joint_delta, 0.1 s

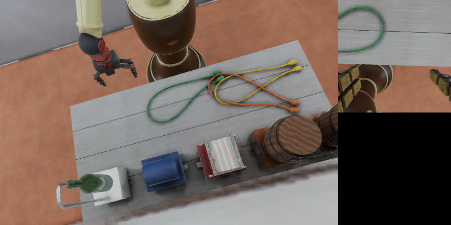R joints 35 9 23 106 0 42 -38, 439 -286 243, 0 -1 -100, 5 -100 1, 130. Torso joints 275. Base. Camera 943 -71 1119, -31 -5 -95, 26 96 -14

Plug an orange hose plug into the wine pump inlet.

R435484511522511476507460 B500500500
